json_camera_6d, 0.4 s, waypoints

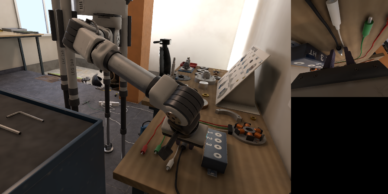R 122 143 538, 20 56 81, -89 -24 39, 29. Base. Camera 356, 7 -91 -40
{"arm": {"position": [0.122, 0.143, 0.538], "rotation": [-0.408, 0.795, -0.450, -0.891, -0.240, 0.385], "gripper": 0.029}, "base": [0.000, 0.000, 0.000]}

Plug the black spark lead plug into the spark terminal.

{"arm": {"position": [0.122, 0.143, 0.538], "rotation": [-0.409, 0.794, -0.450, -0.891, -0.240, 0.385], "gripper": 0.000}, "base": [0.000, 0.000, 0.000]}
